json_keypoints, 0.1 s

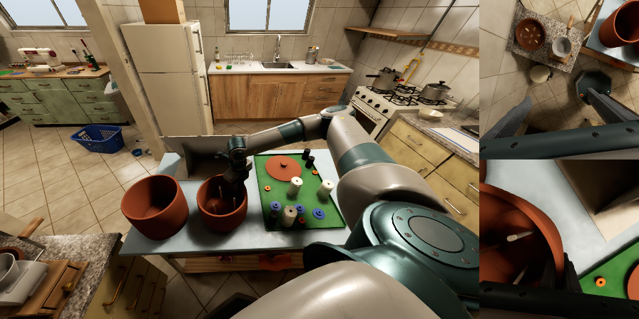R 513 -271 62, 0 -3 -100, 29 -96 3, 11. L 367 482 501, 0 0 -100, 0 -100 0, 128. Base. Head -31 43. Camera 127 -42 687, 62 -37 -69, -51 -86 0
{"right": {"points": [512.8, -267.8, 181.5, 508.7, -256.3, 61.1, 517.8, -285.9, 61.9]}, "left": {"points": [367.7, 482.4, 620.6, 367.6, 408.3, 500.6, 367.4, 556.3, 500.5]}, "base": [0.0, 0.0, 0.000], "head": [-0.538, 0.752]}

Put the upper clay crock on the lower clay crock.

{"right": {"points": [514.0, -268.2, 209.3, 510.8, -258.7, 89.3, 516.6, -277.8, 89.3]}, "left": {"points": [366.7, 482.4, 620.7, 366.7, 408.4, 500.7, 366.5, 556.4, 500.7]}, "base": [0.2, -0.1, 0.000]}
